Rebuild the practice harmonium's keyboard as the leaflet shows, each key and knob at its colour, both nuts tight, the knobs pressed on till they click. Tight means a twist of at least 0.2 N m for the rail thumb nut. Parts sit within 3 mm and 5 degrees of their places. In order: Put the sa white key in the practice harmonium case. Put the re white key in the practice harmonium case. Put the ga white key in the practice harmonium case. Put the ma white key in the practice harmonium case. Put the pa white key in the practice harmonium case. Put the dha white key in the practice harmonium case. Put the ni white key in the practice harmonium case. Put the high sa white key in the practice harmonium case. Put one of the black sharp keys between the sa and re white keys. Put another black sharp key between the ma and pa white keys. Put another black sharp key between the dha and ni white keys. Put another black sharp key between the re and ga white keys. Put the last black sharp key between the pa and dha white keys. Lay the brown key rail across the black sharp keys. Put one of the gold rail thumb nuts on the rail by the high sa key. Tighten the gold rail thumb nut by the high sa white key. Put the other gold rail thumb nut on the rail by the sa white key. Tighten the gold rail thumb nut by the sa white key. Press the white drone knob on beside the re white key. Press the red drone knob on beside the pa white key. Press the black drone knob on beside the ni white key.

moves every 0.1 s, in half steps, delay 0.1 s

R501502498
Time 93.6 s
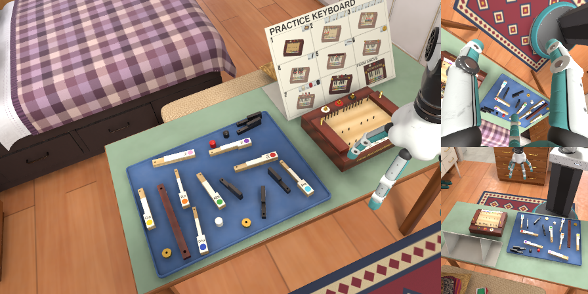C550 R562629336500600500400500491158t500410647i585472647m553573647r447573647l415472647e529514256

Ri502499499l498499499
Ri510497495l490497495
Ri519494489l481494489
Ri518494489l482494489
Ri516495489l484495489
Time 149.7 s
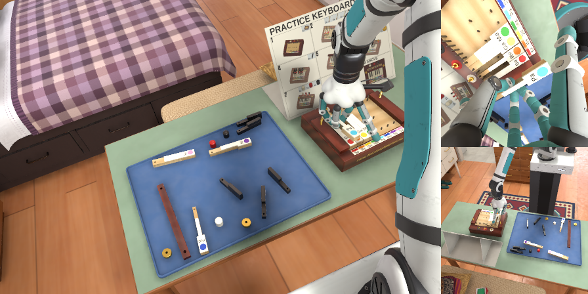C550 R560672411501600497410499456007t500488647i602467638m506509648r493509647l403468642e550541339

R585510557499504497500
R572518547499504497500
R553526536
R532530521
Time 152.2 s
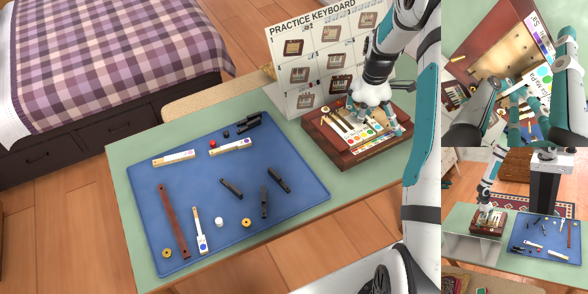C550 R578685423503600509408506460007t500487647i602467638m507508648r493509646l403468642e559553346

Rt500502499m500499499r500499499l499500499
Rt500499500m500501500r500500499l499500500
R498504499m501501500r500501500
Rt500500499r499501500l498499499
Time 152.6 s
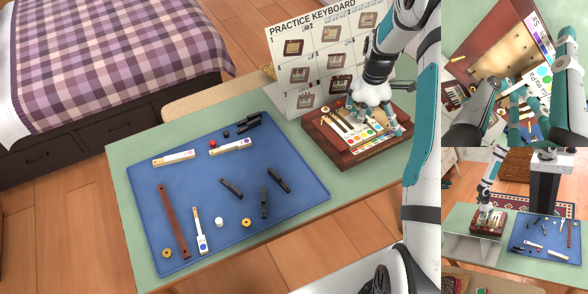C550 R578685423503600509408506460009t500485648i602467638m507508647r492509646l404469643e559553346

Rt500500499m501502500r499502500
R501502498t500498499m503505500r497504500l499499499
Rt500497499m504506500r497505501
Rm504506501r497505501
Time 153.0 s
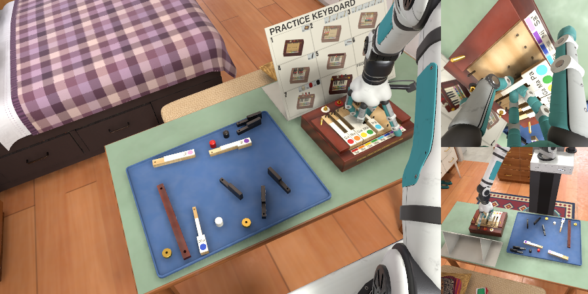C550 R578686423503600509408506460011t500484647i602467638m507509646r491510645l403468642e559553346

Rt500499500m504506502r497505502
Rm503506502r497505502
Rm503506503
Rt500501500m503507503r497505502
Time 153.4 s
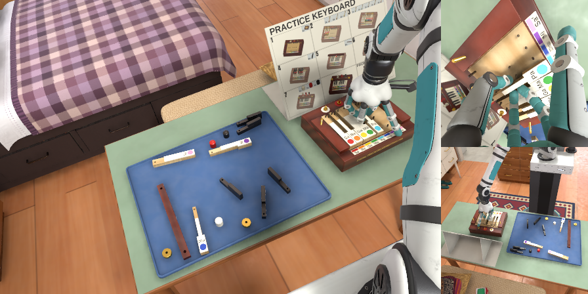C550 R578686423503600509408506460015t500482647i602467638m509510645r490511645l405469643e559553346

R497500497r497505503
R497496497m503507504
R498490495m503507504
R498488495m503508504
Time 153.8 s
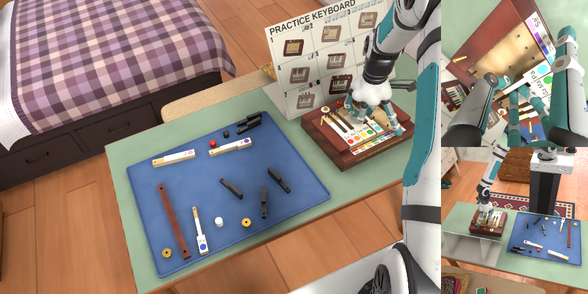C550 R578685423503600509408506460018t500483647i602467638m510512647r489514646l405469643e559552346

R499492497r500500501
Rr502497499
Rm500501500r503496498
Rm499500500
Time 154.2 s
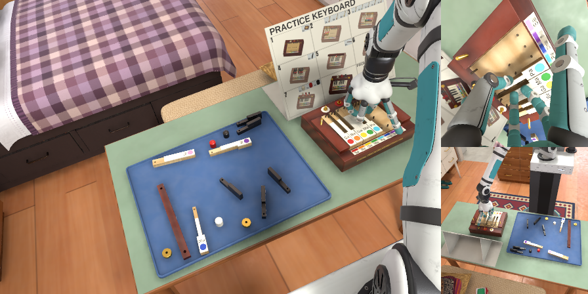C550 R578683423503600509408506460022t500483647i602467638m512517649r488515647l405469643e559551345

R501498498t500499500i502499498m500500499r501499499l494498496
R499480497i506498495m500499498r500501500
R493462495i508498493m499498498l490497493
R469458479499500502500m499497498l487496490
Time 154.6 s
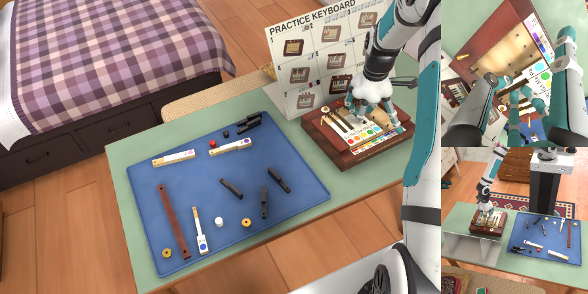C550 R577680423503600509408506460020t500482647i603466638m512517648r490513646l401467640e558548344

R440466461499502502500t500501499i507498494m499498499
R413482447498504499500
R399498439497504501500i506498495
R394504435497504501500l496499496
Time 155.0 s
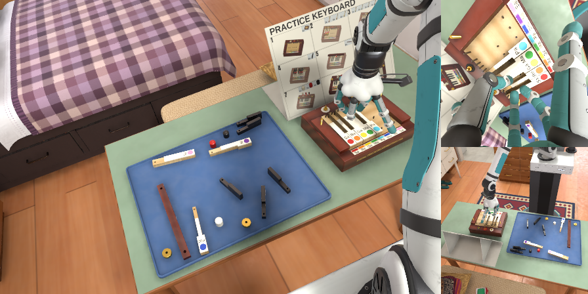C550 R562674414503600508408506462019t500483646i608465633m511515647r490514646l391464633e549539337

R395504433497504501500i504499496
R395506433497504501500i502499498
R396508436497504503500l496499496
R396508436497504503500l496499496
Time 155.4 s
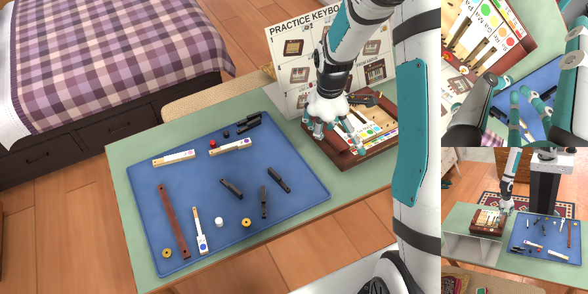C550 R539675399503600507406505465019t500483646i613464629m511514647r490514646l391464632e538533332

R396510436497504501500
R396512436497504501500
R396512436497504503500
R396512436497504503500
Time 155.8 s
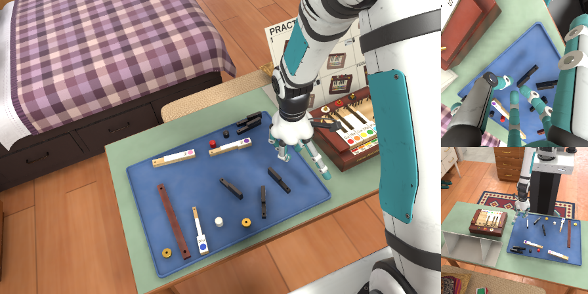C550 R516677385502600505405504468019t500483646i613463629m511514647r490514646l390465632e526530327

R396512436497504503500
R396514436497504503500
R396516436497504501500
R396518436497504501500
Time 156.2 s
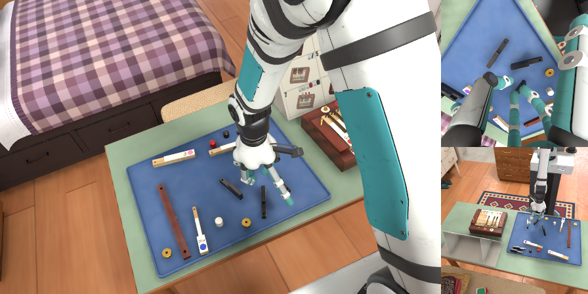C550 R492680371502600503404502471019t500483646i613463629m511514647r490514646l390465632e513531322

R396518438497504503500
R397520438497504503500
R401522440497504503500
R413522447
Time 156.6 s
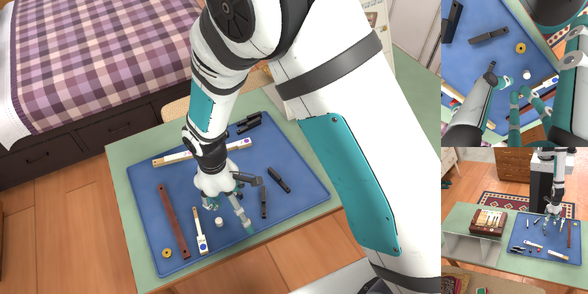C550 R469684357502600501403502474019t500483646i613463629m511514647r490514646l390465632e500534317

R431524458499502504500
R458528475
R485532490
R499522497
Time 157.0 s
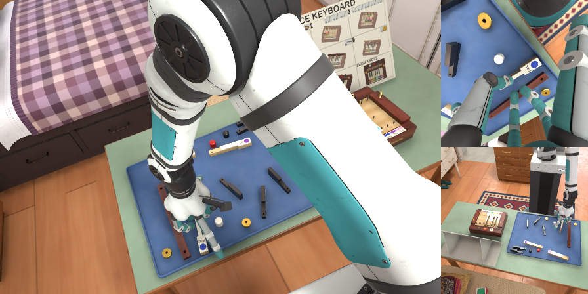C550 R456689349500600501403501476019t500483646i613463629m511514647r490514646l390465632e492539316

hold
hold
hold
R502514501
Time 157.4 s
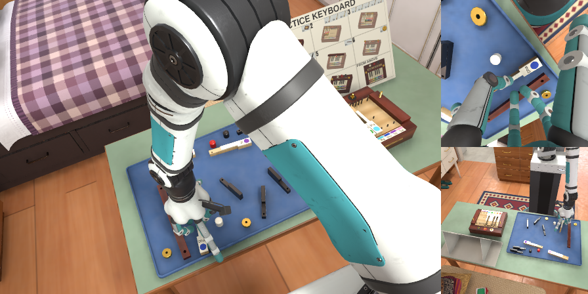C550 R456691349500600500403500476019t500483646i613463629m511514647r490514646l390465632e492539317

R502526501
R502534501
R502536501
R503532499
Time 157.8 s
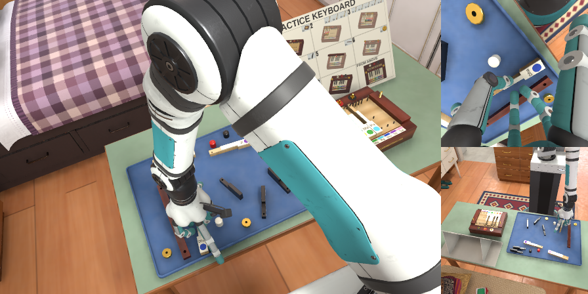C550 R456697349500600500403500476019t500483646i613463629m511514647r490514646l390465632e489544319

R503524499
R503512499500500500500
hold
hold
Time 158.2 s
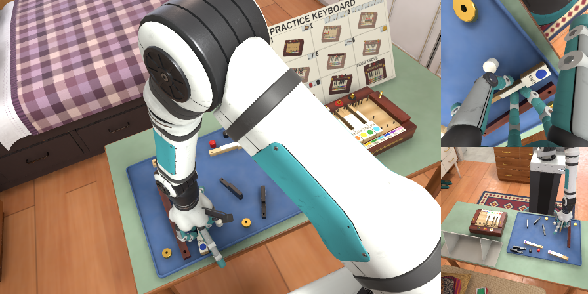C550 R456701349500600500403500476019t500483646i613463629m510514647r490514646l390465632e488546321

Rt500501500m499498500r501499500l497499497
Rt500504500m497496500r503497500
hold
Rt500504500m497495499r503496500
R502504501t500504500m496495499r503496500
Rt500504500m497495500r503496500
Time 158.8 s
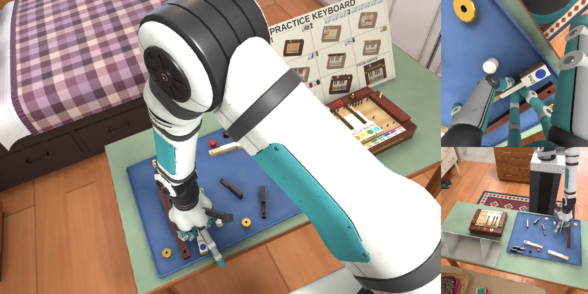C550 R456701349500600500403500476011t500487646i613463629m508511647r492511647l390465632e488546321

Rt500499500m496496500r499500500
Rt500503498m498498498r502497498
Rt500506496i497501503m496496496r503495496l501500500
Rt500507496i494502506m497497496l503501503
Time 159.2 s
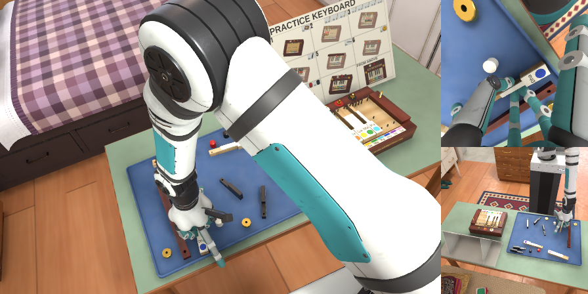C550 R456701349500600500403500476009t500487647i613463629m508510648r493510647l390465632e488546321

R502500501t500507497i493502506m497496497l504501504
R502482501i493502506r503496498l503501503
R506460502i494502505l503501502
R522444511i495502504
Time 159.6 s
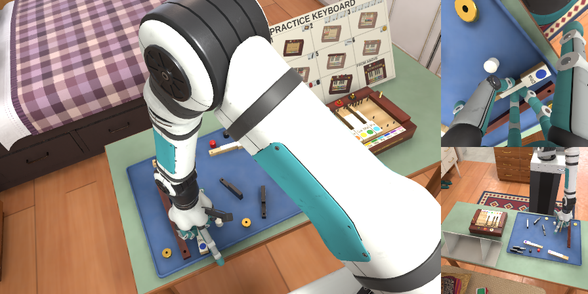C550 R456698350500600500403500476008t500488647i606466636m507510647r493510647l396466637e490543319

R545440522498498499500i497501502m497495497r503495497l502501501
R574452542l504501503
R595466554500496500500l505502503
R603472560500496500500i498501502
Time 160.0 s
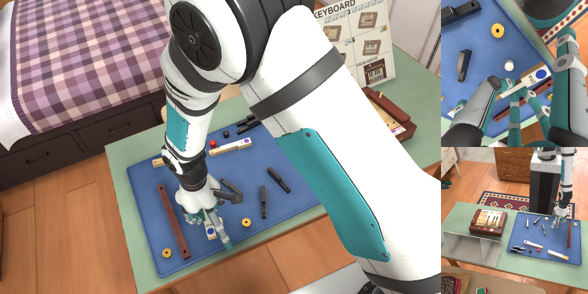C550 R468686357500600499403500474008t500488647i601467639m507510647r494510647l399467639e502535320

R603474560498496499500
R605478561499496497500i497501502l503501502
R605480561501496498500i500500499l504501502
R605482561501496498500
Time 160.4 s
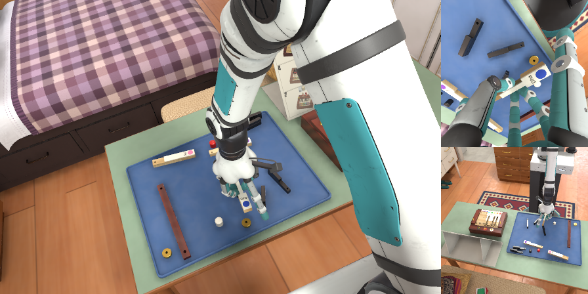C550 R491681370500600499404500471008t500488647i599468641m507510647r494510647l403469642e517531325

R605484561501496498500i499500500
R607486561501494498500i495502503
R606488563
R604488562498496499500
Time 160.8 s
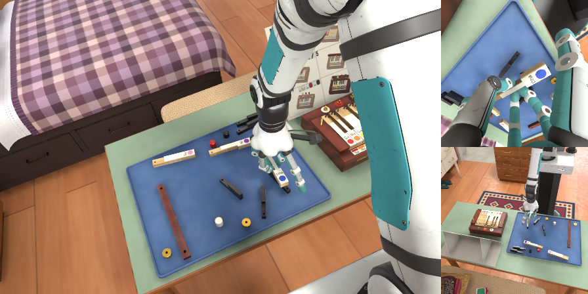C550 R514677384500600498405500468008t500488647i597469641m507510647r494510647l407470643e529531329

R605490561498496499500
R607492561501496498500
R607494561501496498500
R605496561501496498500
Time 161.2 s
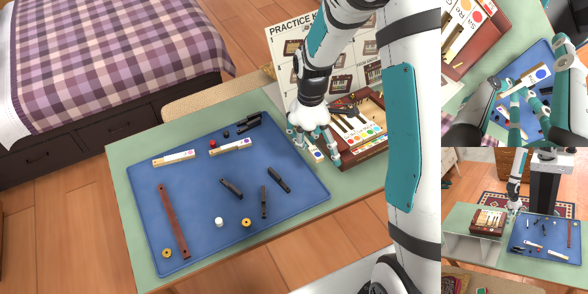C550 R538674398500600497406499465008t500488647i595470643m507510647r494510647l407470643e541535335

R605498561501496498500
R605500561501496498500
R605504561501496498500
R601506559501496498500
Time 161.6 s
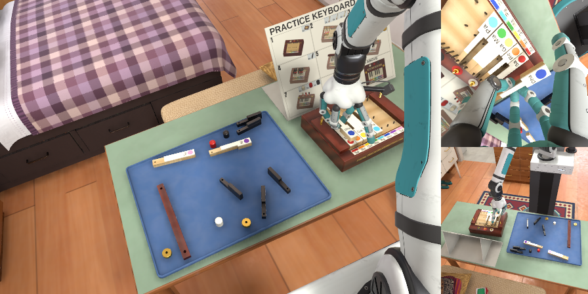C550 R561674412501600497408499462008t500488647i595470643m507510647r494510647l407470643e552543341

R595506554501496498500
R578510543501496498500
R559518532
R532526517
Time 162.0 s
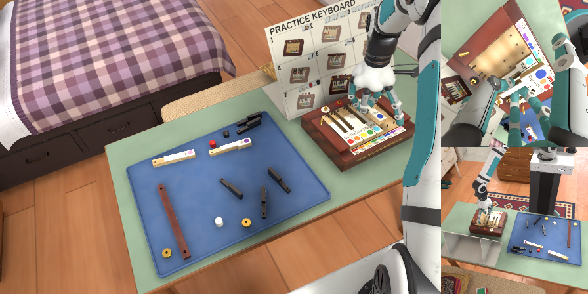C550 R580676423501600497409500459008t500488647i595470643m507510647r494510647l407470643e561554347

R512530507
R502520501
hold
hold
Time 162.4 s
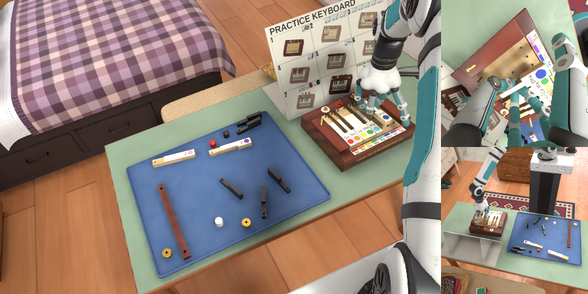C550 R583681425501600497409500459008t500488647i595470643m507510647r494510647l407470643e562557348

hold
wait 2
R498500499
hold
R499500497
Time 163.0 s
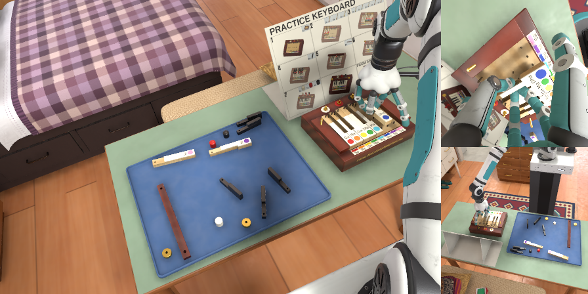C550 R583681425502600497409500459008t500488647i595470643m507510647r494510647l407470643e561557348

hold
Ri499500500m498496498r502495498
R501504498502498501500
R501506496509498499500
R500508496511500500500
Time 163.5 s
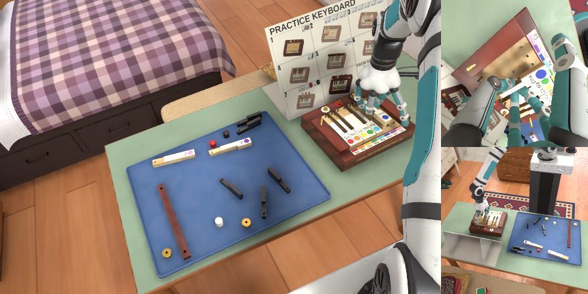C550 R583681425501600498409501458008t500488647i593470643m508510647r493510647l407470643e562556348

R500506496
R501508496
R501514498503500499500
R501518498506500500500
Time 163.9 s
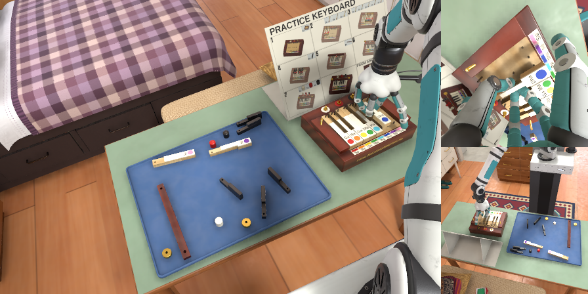C550 R583683425502600503409502459008t500488647i593470643m508510647r493510647l407470643e562556347

R500516496507500503500
R501510496
R501506498504500501500
hold
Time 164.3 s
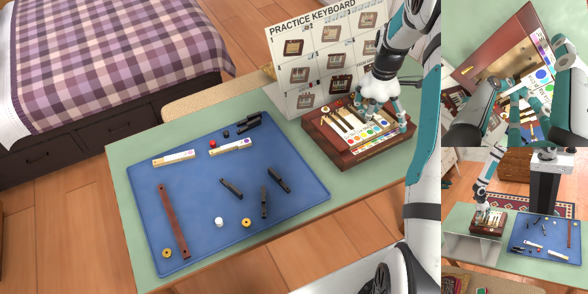C550 R583685425500600507409503459008t500488647i593470643m507509647r493509647l407470643e563555347

hold
Rt500505497m499498499r501496498
Rt500502499m500499500r501499499
R499506497t500499500m500501500r500501500
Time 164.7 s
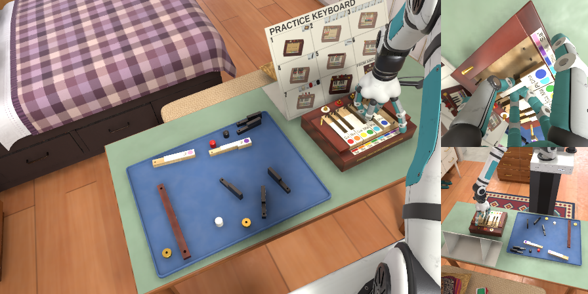C550 R583685425500600507409503459008t500487647i593470643m507509646r493509647l407470643e563555347

Rm501501500
Rr499501500
Rt500500499m501502500r499502500
Rt500498499m503504500r497504500
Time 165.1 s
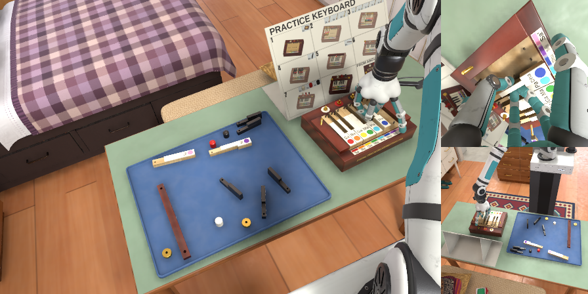C550 R583685425500600507409503459009t500485648i593470643m508509646r493509646l407470643e563555347

Rt500498499m503505501r497505501
Rm504506502
Rr497505502
Rm504506503r497505502
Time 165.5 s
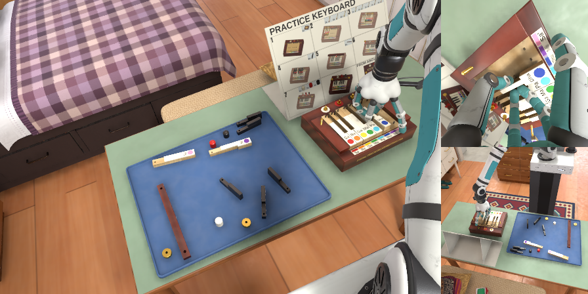C550 R583685425500600507409503459014t500483647i593470643m509511645r492511645l407470643e563556347

Rr497506502
Rm504506503r497506503
R500500496
R498496495m504507504
R497494497r497505503
R499490497
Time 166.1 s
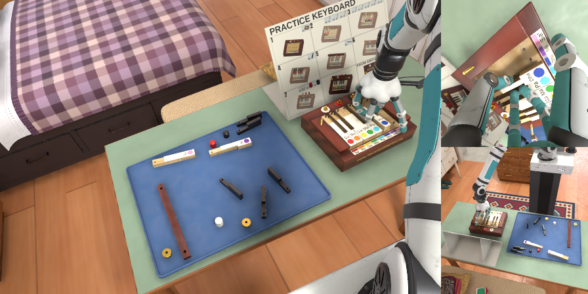C550 R583684424500600507409503459018t500483647i593470643m511513646r490514647l407470643e562555347

Rr499503502
Ri505498498m499500500r501499499l495498497
Rt500501500i510496494m497496498r502497498l489496493
Ri512496492r502496498l487496492
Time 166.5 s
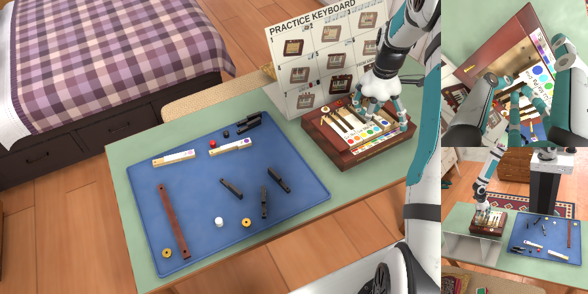C550 R583683424500600507409503459022t500483647i596469642m512517649r489516649l405469642e562554346

Ri512496491l488496491
Ri510497492l490497492
R501496496496500500500t500496500i507498494m502502500r498502500
R502492490487500499500t500493500i504499496m504505500r496506500
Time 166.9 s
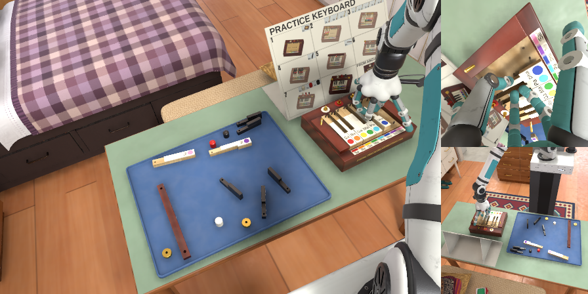C550 R583683424500600507409503459017t500484647i609464632m510513647r490513647l391464632e562554346

R505492481487500499500t500490500m506508500r494508500l498499498
R511496468t500489500m507510500r493510500
R512500459t500491500m506509500r494508500
R512502459t500494500m504506500
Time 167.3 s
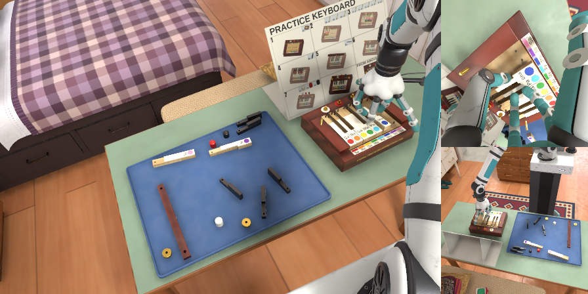C550 R585682419500600500409500459037t500473647i612464629m516521647r484521647l388463630e563552345

R508510469i501500500
R503516486
R498516495
R495508496
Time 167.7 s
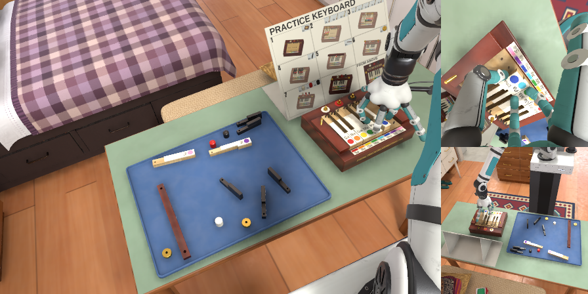C550 R586684414500600500409500459047t500469647i614463628m519526647r482525647l388463629e564551344

R495502496
R493502495
R495496496r500501500
R499488497
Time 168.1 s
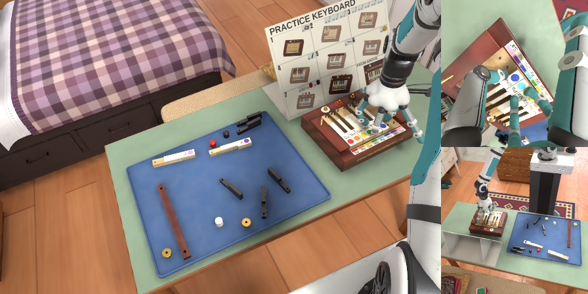C550 R585684413500600500409500459047t500469647i613464629m519526646r482525647l388463629e563551344

R501486498
hold
hold
R500500500
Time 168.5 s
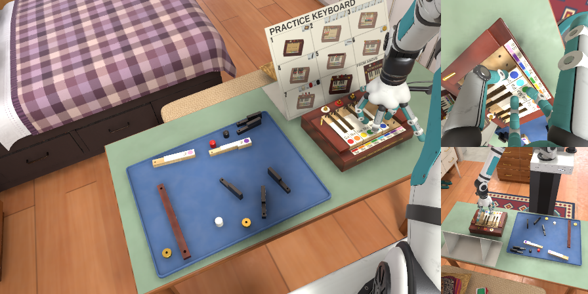C550 R585682413500600500409500459047t500468647i613464629m519526646r482525647l388463629e563550343

hold
hold
R501482498t500502500m499499500r501499500
R494462498500504500500t500505500m497496500r503496500
R470458499500516500500t500509500m495493500r505493500
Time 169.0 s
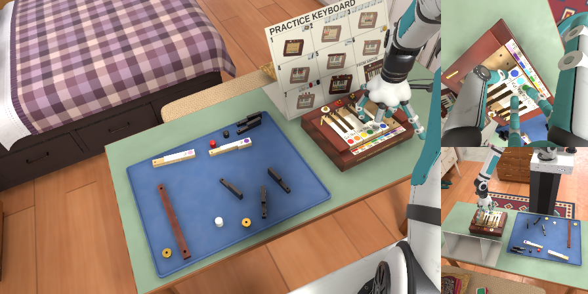C550 R585678413500600500408500460044t500470647i613464629m518525647r482525647l388463629e563547341

R439466502500528500500t500505500m494492500r503496500
R411482504500540500500t500505500m497496500r503496500
R393496503499550502500t500501500m500499500r501499500
R385506502499554502500t500505498i498500501m499498498r502496498l502501502
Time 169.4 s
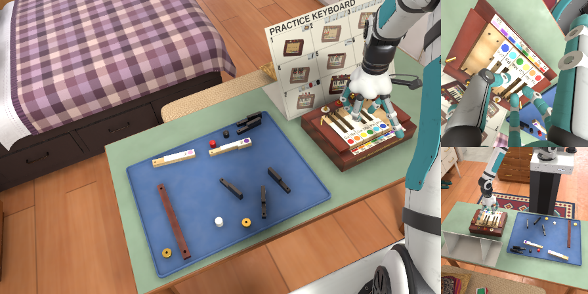C550 R566673414500600500401500488031t500477647i613464629m513518647r486520647l388463629e553542340

R384508506500554500500t500501500i500499500m499499500r501499500l499500500
R385510504500554500500t500501500m499499500r501499500
R387512503499556502500t500503499i498501501m498498499r502498499l502501502
R387514503499556502500t500505498i494502505m497496498r503496498l505502505
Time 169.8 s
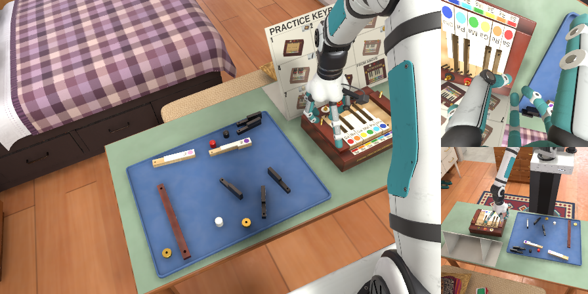C550 R541675416500600500405500530027t500479646i612463630m513517646r487518646l388464630e541543342

R386516505500554500500t500499500i501500500m500501500r499500500l499500499
R386518505502554501500t500501500i501500499m500499500r500499500l498499498
R387518503501554503500t500502499i497501503m499498499r501498499l501500500
R389520504499554502500i494502505l505502504
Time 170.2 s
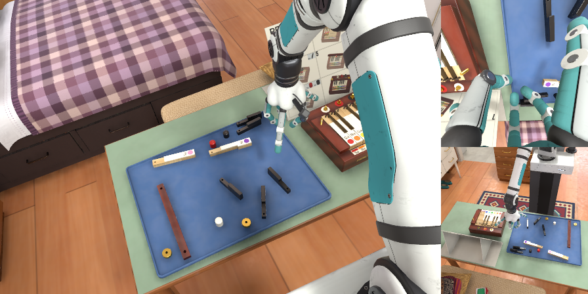C550 R515679417500600500425500566023t500481645i610464631m512516645r488516645l389464631e528547344

R388522506500554500500i494502505m498498499r502498499l506502505
R391524505502552501500t500496502i505499496m502503502r498503502l496499496
R396526502501550503500t500499501i505498496m501501501r500501501l496498497
R411528502501544503500t500501500i499500501m500499500r501499500l502500501
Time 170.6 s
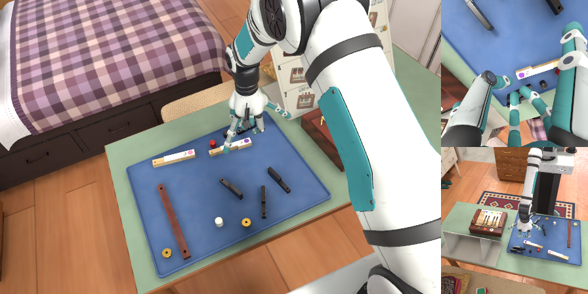C550 R491684418501600500457501590023t500481645i610464632m511516646r488516646l390465632e516555345

R432528503502534501500t500498501i503499497m501501501r500501501l497499497
R461530502500518500500r499501501
R486532499499506502500
R498520499501502503500
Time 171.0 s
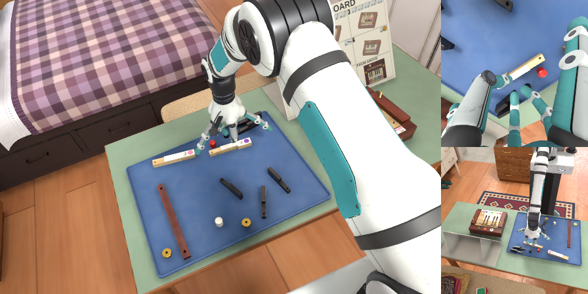C550 R480691418501600499473501596024t500480646i612464630m512516646r488516646l388464630e510562347

hold
hold
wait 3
R503502499
R504502500
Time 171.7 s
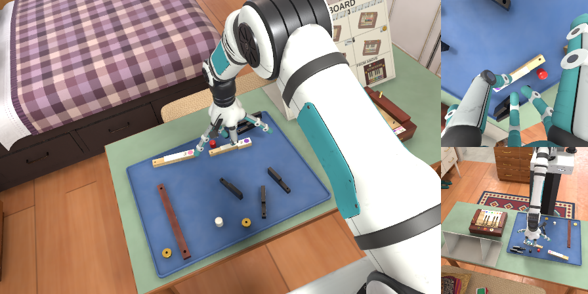C550 R480691419500600500473500596025t500479646i613463629m512516646r488516646l388464629e510563347

hold
hold
hold
R501512498
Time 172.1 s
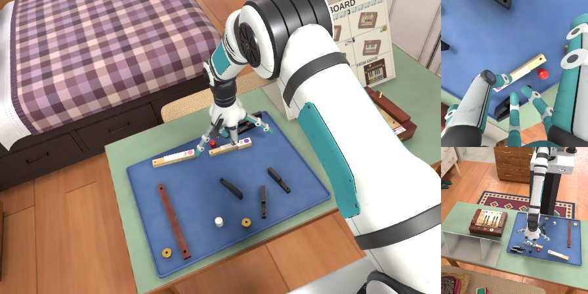C550 R481691419500600500473500596025t500479646i613463629m512516646r488516646l388464629e510563347

R501526496
R501534496
R501534498
R501530498
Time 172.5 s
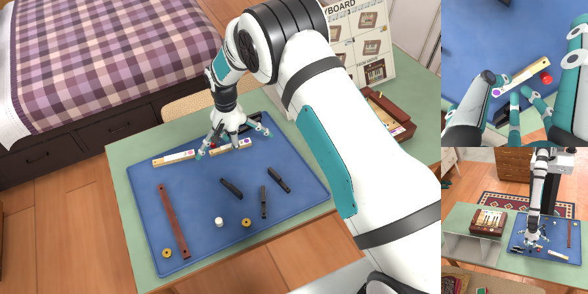C550 R481698418500600500473500596025t500479646i613463629m512516646r488516646l388464629e510567349

R501524498
R503514499
hold
hold
